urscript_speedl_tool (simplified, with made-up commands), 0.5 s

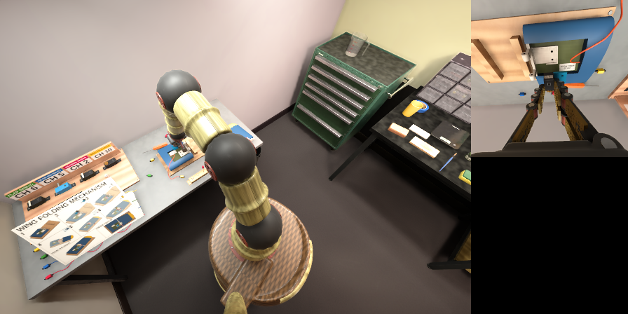R -351 931 681, -30 86 41, -81 0 -59, 20. Base. Camera 1046, 0 85 52, 100 0 0

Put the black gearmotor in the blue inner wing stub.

speedl(in_tool([0.069, -0.041, -0.037, -0.04, -0.11, -0.04]), a=5)
rq_move(235)
set_base([0.000, 0.000, 0.000])
